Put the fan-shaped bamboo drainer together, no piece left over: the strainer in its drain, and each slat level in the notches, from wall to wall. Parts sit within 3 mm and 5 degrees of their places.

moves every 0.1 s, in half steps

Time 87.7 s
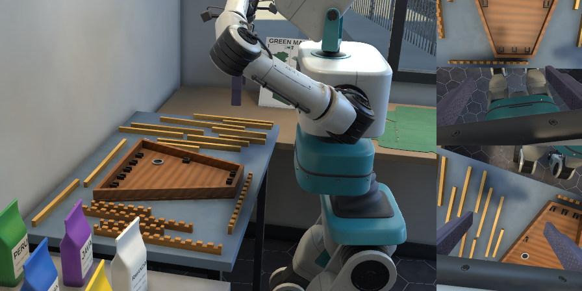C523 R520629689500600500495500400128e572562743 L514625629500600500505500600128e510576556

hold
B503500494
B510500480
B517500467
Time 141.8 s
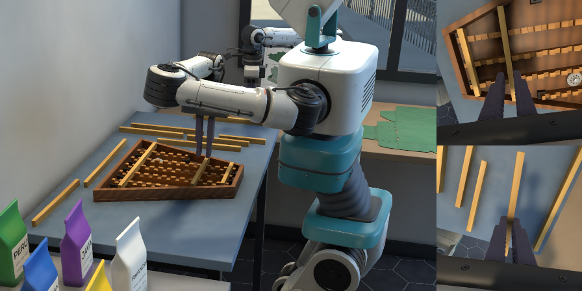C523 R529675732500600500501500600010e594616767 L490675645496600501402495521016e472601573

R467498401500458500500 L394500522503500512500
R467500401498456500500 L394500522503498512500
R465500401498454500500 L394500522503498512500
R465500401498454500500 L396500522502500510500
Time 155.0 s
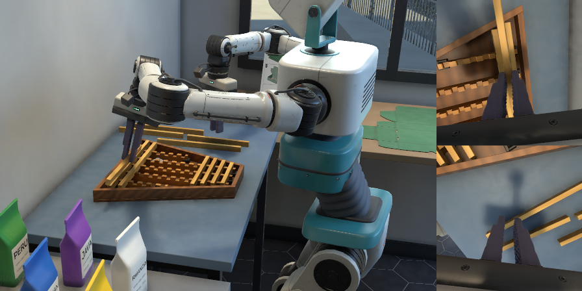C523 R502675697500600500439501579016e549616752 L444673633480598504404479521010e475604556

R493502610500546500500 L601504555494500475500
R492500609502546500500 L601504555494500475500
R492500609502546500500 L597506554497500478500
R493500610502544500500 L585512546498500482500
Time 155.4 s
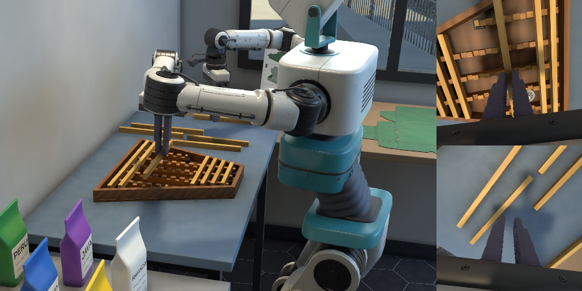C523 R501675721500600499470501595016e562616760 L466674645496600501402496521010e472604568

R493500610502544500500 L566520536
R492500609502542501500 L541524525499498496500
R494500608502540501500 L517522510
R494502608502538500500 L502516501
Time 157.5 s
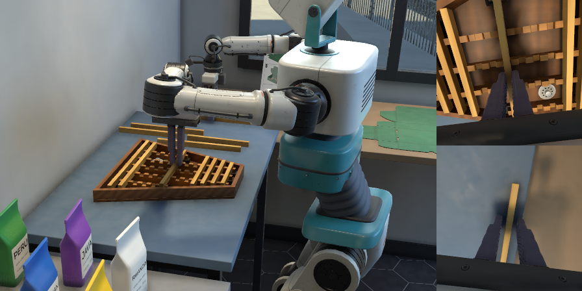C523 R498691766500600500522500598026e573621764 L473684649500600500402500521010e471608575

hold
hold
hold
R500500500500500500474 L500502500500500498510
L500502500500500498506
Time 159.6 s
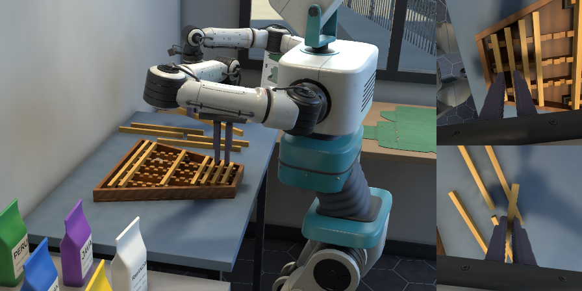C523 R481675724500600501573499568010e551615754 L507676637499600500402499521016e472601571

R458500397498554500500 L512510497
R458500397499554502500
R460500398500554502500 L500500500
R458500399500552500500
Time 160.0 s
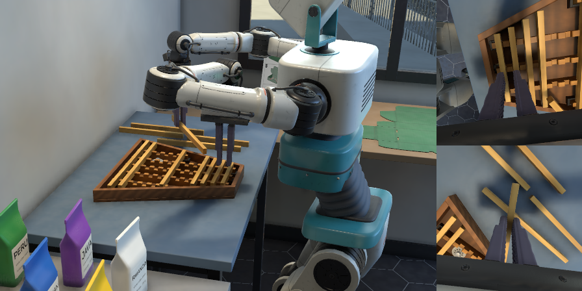C523 R472675702500600501594499533010e537615741 L508677637500600500402500521016e472602571

R458498399498550500500 L500500500
R458498399498550500500
R459500401500546502500
R459504401500542502500
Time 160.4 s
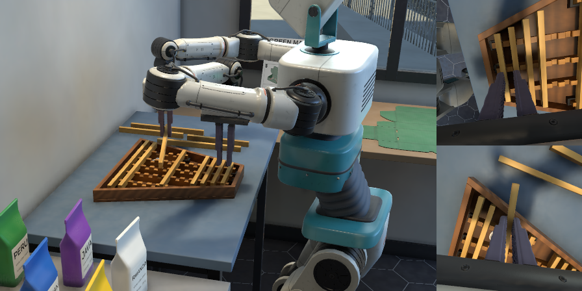C523 R462675679501600500600499498010e525614723 L508677637500600500402500521016e472602571

R463510412500536502500
R472518433500528502500
R484524457498518500500
R492524481
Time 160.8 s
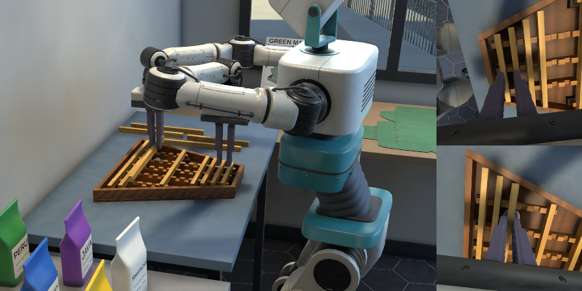C523 R457679666501600500598499479010e520616707 L508677637500600500402500521016e472602571

R497518497
hold
hold
hold
R500504502
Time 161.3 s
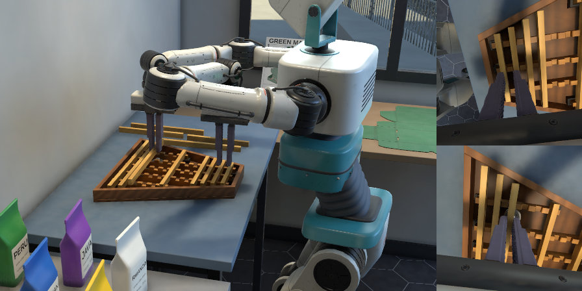C523 R457681666500600500598500479010e520617707 L508677637500600500402500521016e472602571

R500510502
R500516502
R500518502
R500516500
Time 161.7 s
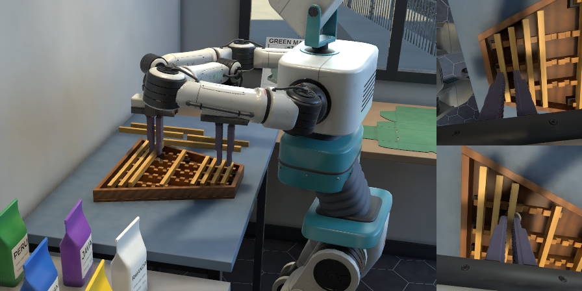C523 R457683667500600500598500479010e520618708 L508677637500600500402500521016e472602571

R500512500
R500506500
R500502500
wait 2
R500502500500500500510 L500500500500500500506
R500502500500500500506
hold
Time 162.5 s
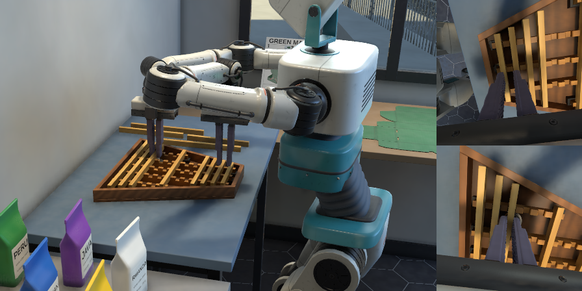C523 R457685667500600500598500479010e520619708 L508677637500600500402500521016e472602571

hold
hold
hold
R500490500 L500500508500504500500
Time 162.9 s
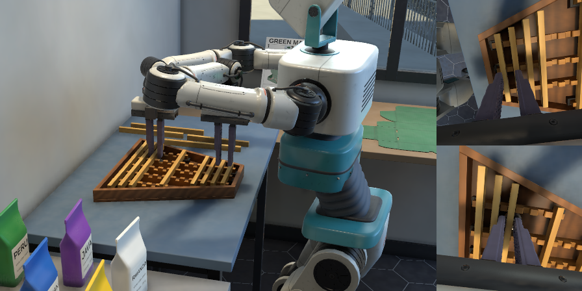C523 R457685667500600500598500479016e520619708 L508677637500600500402500521022e472602571

R500476500 L499500523500512502500
R502460516500492500500 L499500548501526506500
R506452544500474500500 L498500572505542511500
R509458574500456500500 L498500587508552515500e505490577
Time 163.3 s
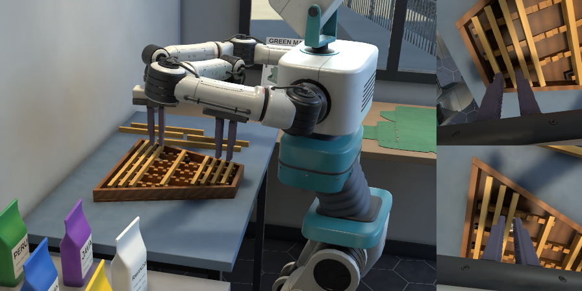C523 R458676673500600500600500493016e521615711 L507677649495600503410494544022e472602582

R511478592500442500500 L496500589510554518500
R512492598500434500500 L496498587514556517500
R512498596500432500500 L497498585516558515500
R513500593500430500500 L499498584515558513500
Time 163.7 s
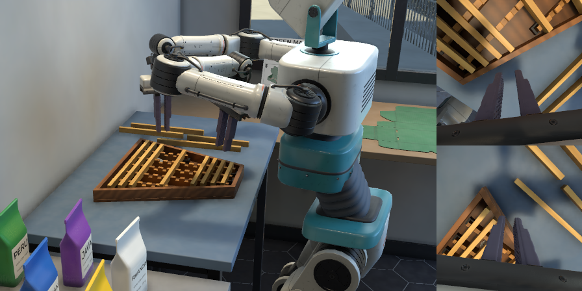C523 R460675692500600500594500535016e527614726 L507677666487598515434480573022e474601595

R513502591500430500500 L501498584517560510500
R511500592502430500500 L504498587516562507500
R511500592502430500500 L504500589513564505500
R512502596500432500500 L505500593509566502500
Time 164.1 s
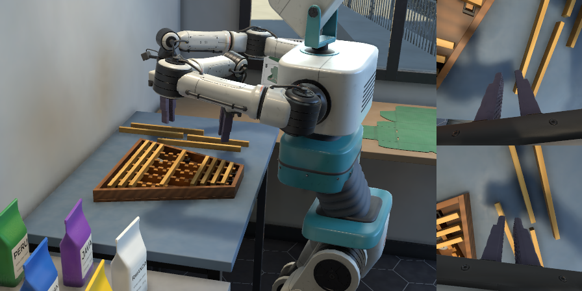C523 R463675715500600500557500582016e534614737 L507677688494595531482468593022e475605601

R513506600500434500500 L508502597506564501500
R511514592500442500500 L506506589504558501500
R509522574502458500500 L505512573502546501500
R507524548502476500500 L503516551502530500500
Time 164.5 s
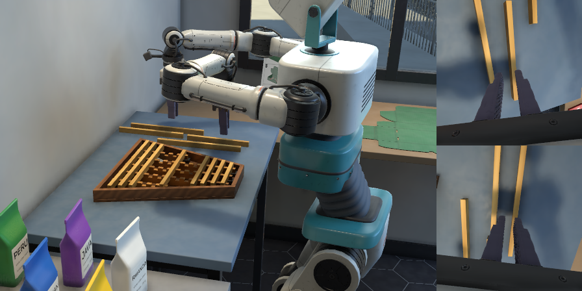C523 R466678733500600500523500597016e539616744 L509679706507594533518466592022e478611612

R503524524500490500500 L502518526502514500500
R500518508 L500514510502506500500
hold
hold
hold
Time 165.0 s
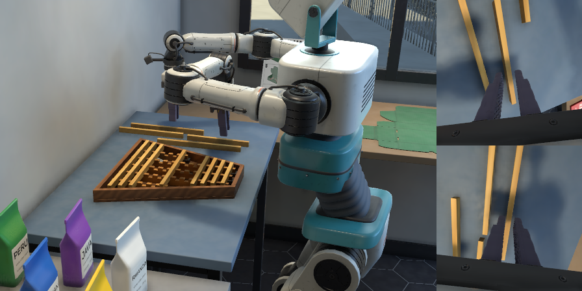C523 R466681735500600500521500598016e540617745 L509681708509594533523466591022e479614615

hold
hold
R500500498
hold
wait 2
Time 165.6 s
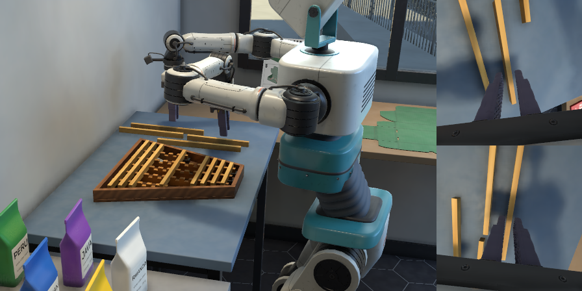C523 R466681735500600500521500598016e540617744 L509681708509594533522466591022e479614614

L501516506
L502530510
L503534512
L503532512
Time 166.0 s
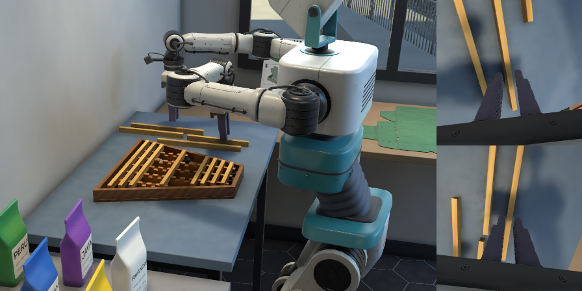C523 R466681735500600500521500598016e540617744 L509687710509594533522466591022e480617616

L504524509
L501516506
hold
hold
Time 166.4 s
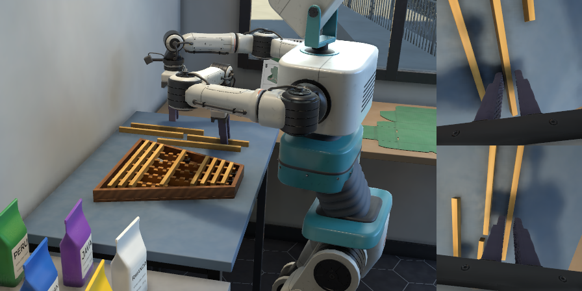C523 R466681735500600500521500598016e540617744 L510690711509594533522466591022e481619618

hold
L500500500500500500478
hold
hold
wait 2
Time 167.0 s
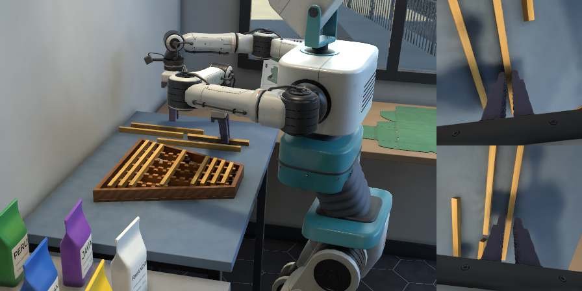C523 R466681735500600500521500598016e540617744 L510690711509594534522465591010e481619617

hold
L500492500
L500476500
L498452490500498500500
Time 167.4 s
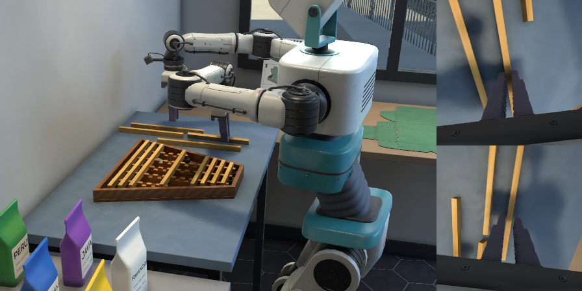C523 R466681735500600500521500598016e540617744 L510688711509594533522466591010e481617618

L490430474500496502500
L479430452500480500500
L468452425498456499500e474450434
L461474411496440499500
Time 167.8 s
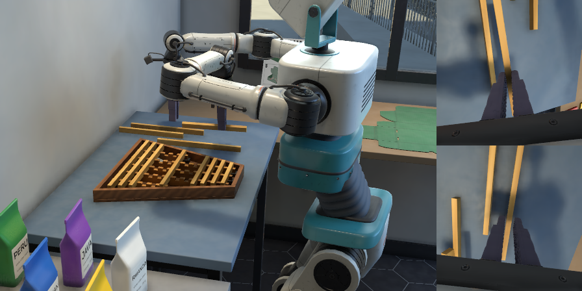C523 R466681735500600500521500598016e540617744 L505674701502594534506465594010e477608608

L461490411494434499500
R500500500 L464500416491432498500
L466504417487434497500
L469502419484436493500
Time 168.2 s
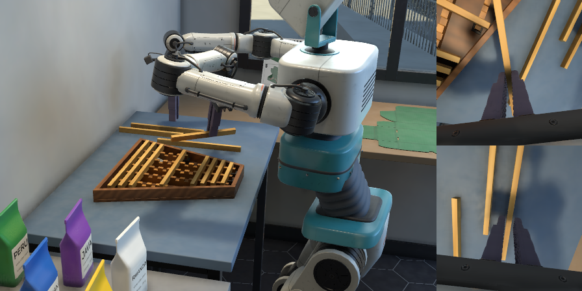C523 R466681735500600500521500598016e540617744 L498673684489595528465470589010e474602596

L472502422483438490500
L474502424485438487500
L477502425484440485500
L478504425486442483500
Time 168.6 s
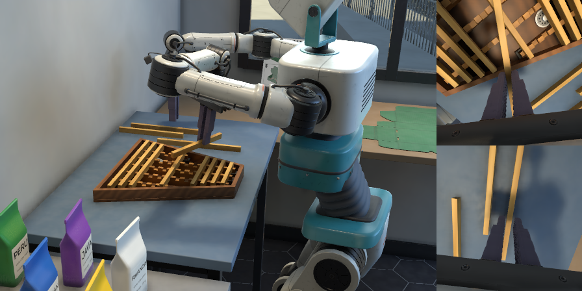C523 R466681735500600500521500598016e540617744 L492673665489599509422486561010e473600589

L478506423487444480500e495502444
L479510427492450483500e497502435
L479516437496458491500
L486522456497472495500
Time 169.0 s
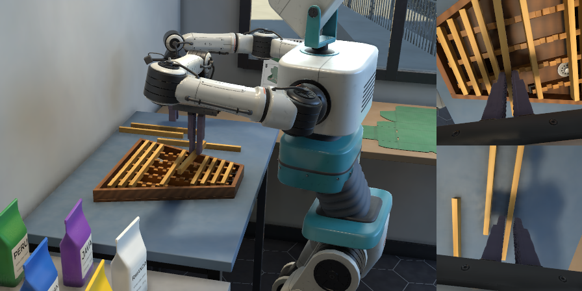C523 R466681734500600500521500598016e540617744 L487676649499600501404499527010e472601575

L495524481498486499500
L499518496
L500508502500500500500
hold
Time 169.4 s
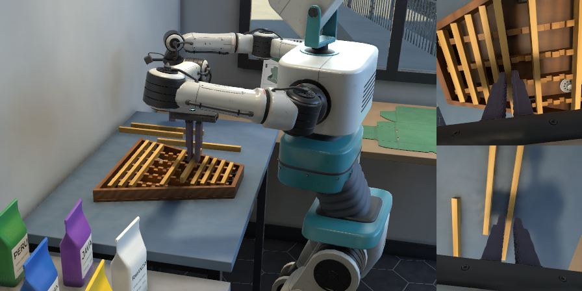C523 R466681735500600500521500598016e540617744 L486680646500600500402500521010e472603573

hold
R500516500500500500510 L500504500
R500532500 L498510500
R500540500 L498516500
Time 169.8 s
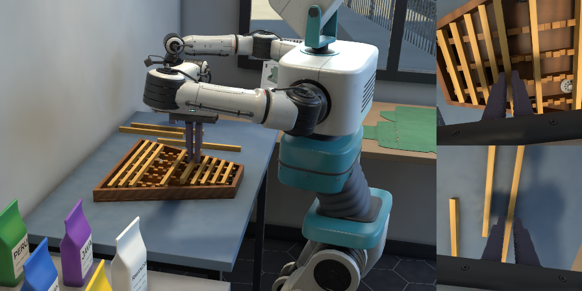C523 R466684734500600500521500598016e540619744 L486681647500600500402500521010e472604573

R500538500 L500520500
R500528500 L502518500
R500518500 L500512502
R500508500
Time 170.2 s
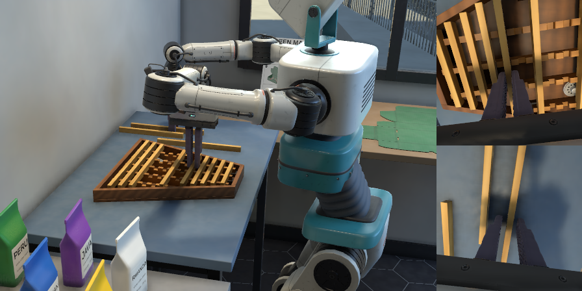C523 R466690735500600500521500598026e540622744 L486684647500600500402500521010e471606574

L500502500
hold
hold
R500500500500500500474 L500500498500500500510
L500500498500500500506
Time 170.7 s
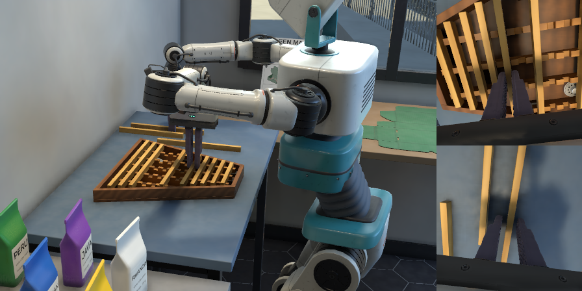C523 R466691735500600500521500598026e540622744 L486684647500600500402500521010e471606574

hold
hold
hold
hold
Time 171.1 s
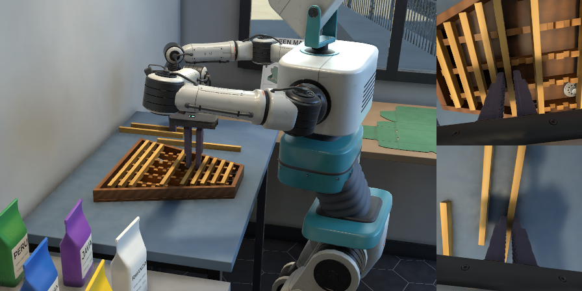C523 R466691735500600500521500598010e540622744 L486684646500600500402500521016e471606574

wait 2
R500492500 L500492502
R500476500 L500478502
R500452490500498500500 L509462488
R501430471500496500500 L524454462
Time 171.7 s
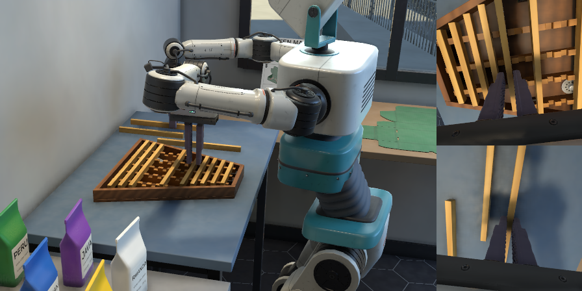C523 R466686734500600500521500598010e540620744 L487680646500600500402500521016e472604572

R501430442500482500500 L543464437
R501452414500464500500 L554482422
R501476397500450500500 L551498420
R501492391500442500500 L544506432e516498443
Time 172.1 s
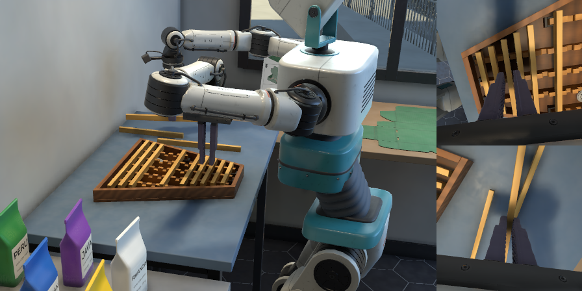C523 R466675717500600500496500600010e537615741 L497675630499600501402499521016e475602558

R503498388500436498500 L532510452
R503500388500434498500 L518512473
R501500391500432500500 L507510488
R499500391498432500500 L503506497
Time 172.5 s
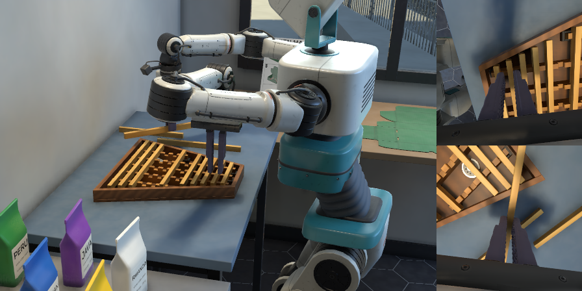C523 R466675692500600501448500585010e530614731 L502677623500600500402500521016e477602553

R499500391498432500500 L502502500
R501500389498434500500
R501502391500438500500
R502504393500442500500
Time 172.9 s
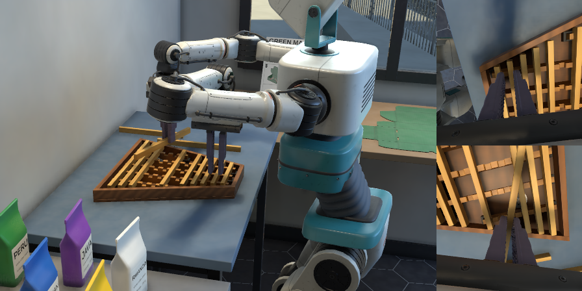C523 R467675668500600500413500549010e523614717 L502677623500600500402500521016e476602553

R501510405498450500500
R501518424498462500500
R501524451499478502500
R499524480500490502500
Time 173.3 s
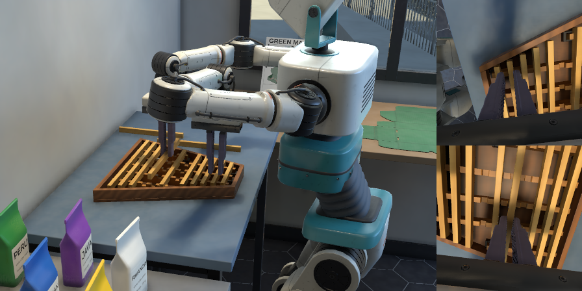C523 R467678651500600500402500522010e519616705 L502677623500600500402500521016e476602553

R500516498
R500508500
hold
hold
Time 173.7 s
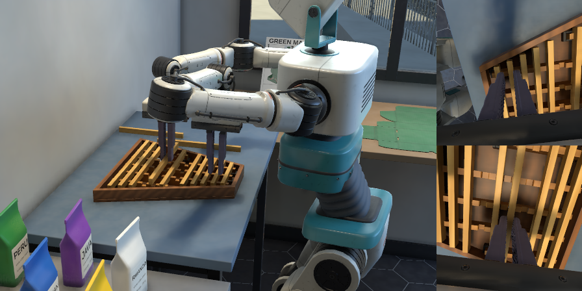C523 R467681650500600500402500521010e519617704 L502677623500600500402500521016e476602553

hold
hold
hold
R500500502
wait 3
R502504500
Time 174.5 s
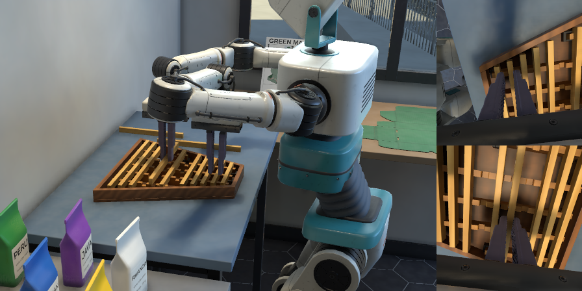C523 R467681650500600500402500521010e519617704 L502677623500600500402500521016e476602553

R502508501
R500514502
R500518500
R500518498498500500500
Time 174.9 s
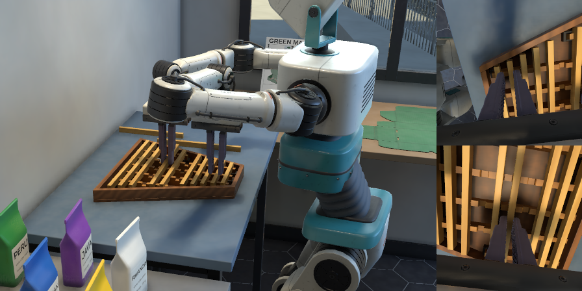C523 R467684651500600501402500521010e519618704 L502677623500600500402500521016e476602553

R500514498
hold
R500512500
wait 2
R500504500
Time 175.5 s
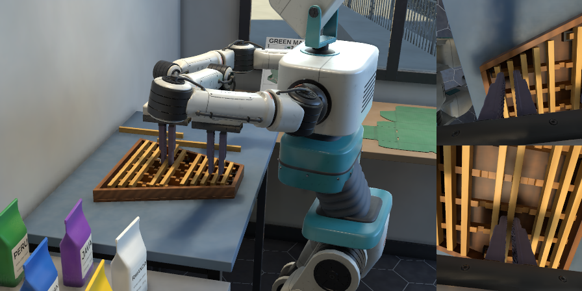C523 R467684651500600500402500521010e519618705 L502677623500600500402500521016e476602553

R500496498
R499496496
R499496496
R500502498498500500500
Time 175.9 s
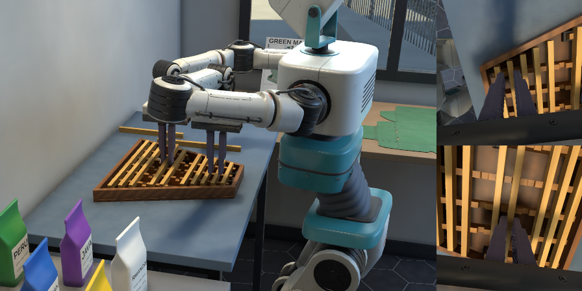C523 R467683650500600500402500521010e519618705 L502677623500600500402500521016e476602553

R500506498496500501500
R500506500496500501500
R500506500496500501500
R500506500496500501500
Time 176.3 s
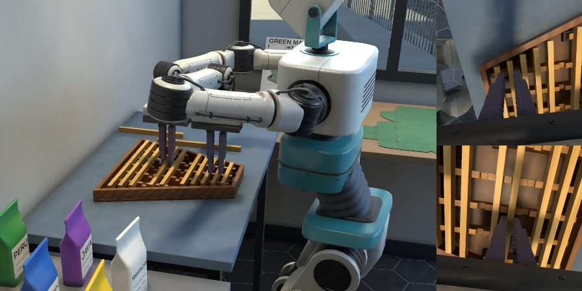C523 R467685650499600496402500521010e519619706 L502677623500600500402500521016e476602553

R500506500
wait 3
R500500500500500500510 L500500500500500500510
R500500500500500500506
hold
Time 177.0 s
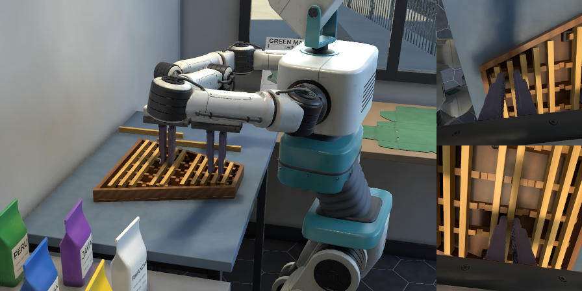C523 R467685650499600496402500521010e520620707 L502677623500600500402500521016e476602553

hold
hold
hold
R500492500
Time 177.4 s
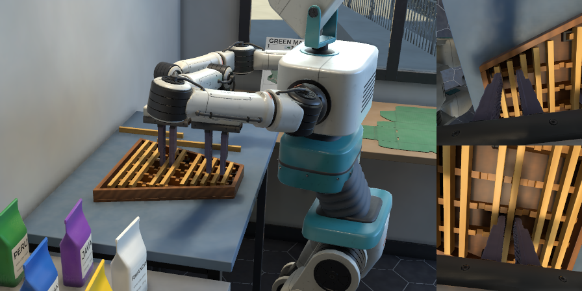C523 R467685650499600496402500521016e520620707 L502677623500600500402500521026e476602553

R500478500
R501464514500506500500
R501454539500516500500
R499458566500530500500 L500500508500504500500
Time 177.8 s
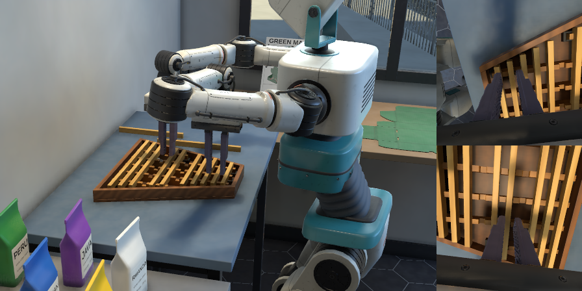C523 R467676656498600496404499529016e520616710 L502677623500600500402500521026e476602553

R500476590500544498500 L497500523500510500500
R502492604500552498500 L494500546500522502500
R501498609500556500500 L490500574501536506500
R501500609502560500500 L489500593504548507500
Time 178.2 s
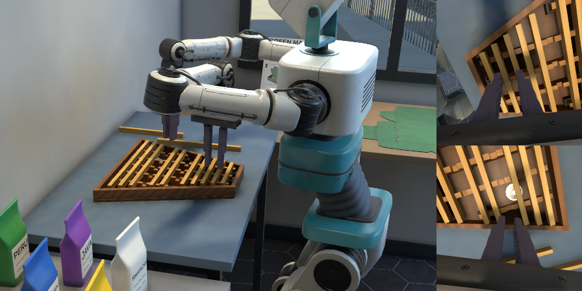C523 R467674679497600496424500565016e527615726 L500677636497600501409497541026e473602564

R501502609501562498500 L486500600506556509500
R502500606501562498500 L486500600509562510500e496496579
R502500606501562498500 L488500599509562510500
R502500606501562498500 L488498597510562508500
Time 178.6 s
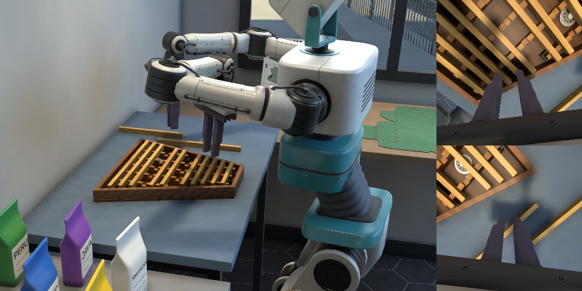C523 R468675702497600498463500593016e534615738 L498677658493599508438489577026e472602582

R500502607501562498500 L490500597509564504500
R500502607501558496500 L490500597509564504500
R501502602501552496500 L492500600507564503500
R502502590501544498500 L490500601504562501500
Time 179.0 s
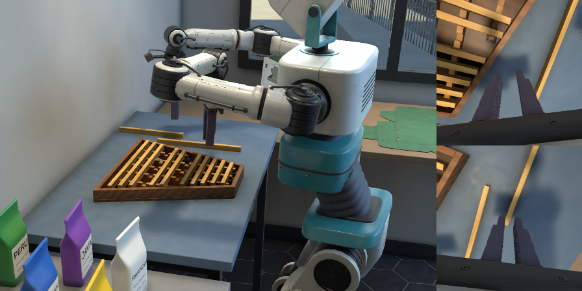C523 R468675725500600499505501600016e540615744 L496677680497599515481484597026e473605596

R501504576502534500500 L492502598504560501500
R500508553502522500500 L492506588504550501500
R500512529502512500500 L494512573502538501500
R501510512502506500500 L495514550502526500500
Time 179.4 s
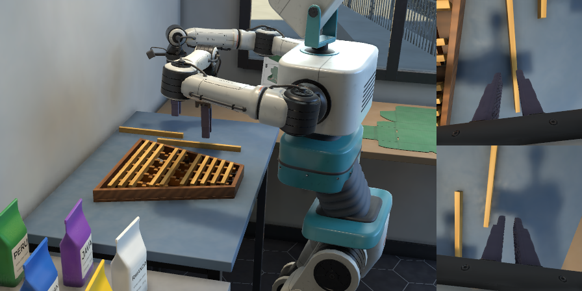C523 R468677735500600500519500598016e542615746 L494679696502599517513483598026e478610611

L498516525502514500500
L498512509
hold
hold
hold
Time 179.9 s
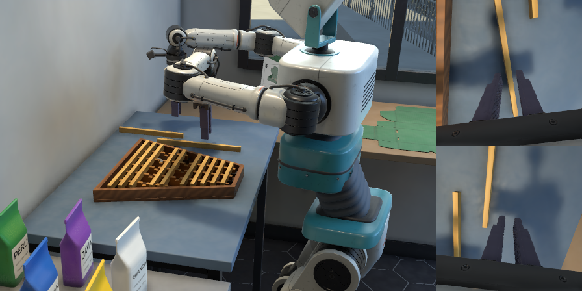C523 R468677735500600500520500598016e542615746 L494681700504598517519482597026e479612614

L500516502
L501532504
L501538506
L499536506
